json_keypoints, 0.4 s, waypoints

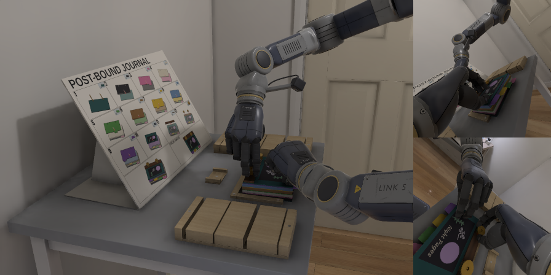R 437 39 54, -1 0 -100, -6 100 0, 15, tips 9 30 124, 24 58 125, 5 62 125, -10 40 61, -21 40 55. L 367 48 55, 39 -60 -70, -39 58 -72, 11, tips 15 -34 123, 23 -61 125, 6 -60 125, -10 -40 66, -21 -39 60. Base. Camera 281 813 414, 30 -89 -34, -95 -31 -3
{"right": {"points": [438.0, 39.5, 173.7, 438.3, 21.2, 53.7, 436.2, 56.6, 53.6], "thumb": [9.4, 29.8, 123.6], "index": [24.1, 58.1, 124.9], "middle": [5.5, 62.4, 125.1], "ring": [-9.7, 39.9, 60.6], "little": [-20.6, 39.6, 54.6]}, "left": {"points": [319.5, 120.4, 138.8, 360.5, 57.2, 44.1, 372.6, 39.2, 66.4], "thumb": [15.0, -34.4, 123.5], "index": [23.4, -60.7, 125.5], "middle": [6.3, -60.4, 125.1], "ring": [-9.8, -40.1, 66.3], "little": [-21.2, -39.3, 59.6]}, "base": [0.0, 0.0, 0.000]}

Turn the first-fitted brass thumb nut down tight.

{"right": {"points": [439.3, 39.9, 173.2, 439.1, 29.0, 53.3, 439.9, 49.4, 53.2], "thumb": [20.9, 60.9, 110.5], "index": [20.6, 43.4, 119.2], "middle": [5.5, 45.5, 117.1], "ring": [-9.7, 40.4, 57.9], "little": [-20.7, 39.3, 52.9]}, "left": {"points": [322.0, 121.0, 130.7, 358.0, 66.6, 26.2, 379.9, 33.8, 65.7], "thumb": [12.2, -9.7, 126.0], "index": [23.7, -60.4, 126.0], "middle": [6.3, -60.8, 125.7], "ring": [-9.9, -40.2, 65.6], "little": [-20.8, -39.0, 60.3]}}
